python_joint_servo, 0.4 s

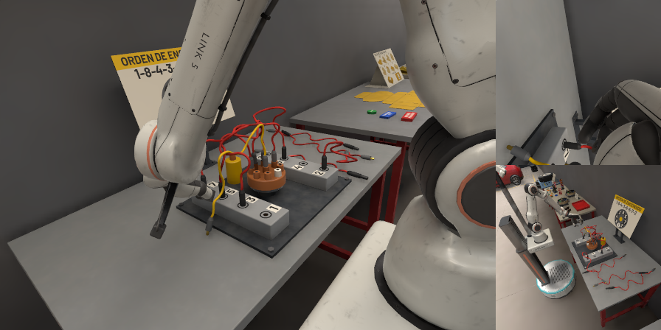R joints -24 14 135 97 -53 -81, 559 10 982, 12 -69 -71, 99 15 3, 15, tips 24 41 154, 24 93 156, 9 62 105, -14 57 94, -30 56 84. Torso joints 587. Base. Camera 57 373 1328, 61 -67 -43, -76 -64 -7
arm.servo_j([-0.423, 0.250, 2.349, 1.685, -0.930, -1.414])
arm.gripper.move(0.015)
arm.move_thumb(0.024, 0.041, 0.154)
arm.move_index(0.024, 0.093, 0.156)
arm.move_middle(0.009, 0.062, 0.105)
arm.move_ring(-0.014, 0.057, 0.094)
arm.move_little(-0.030, 0.056, 0.084)
torso.move(0.587)
base.move(0.000, 0.000, 0.000)

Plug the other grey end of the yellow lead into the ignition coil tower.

arm.servo_j([-0.424, 0.245, 2.353, 1.692, -0.930, -1.420])
arm.gripper.move(0.016)
arm.move_thumb(0.023, 0.040, 0.154)
arm.move_index(0.024, 0.092, 0.156)
arm.move_ring(-0.014, 0.057, 0.093)
base.move(0.059, -0.011, 0.000)
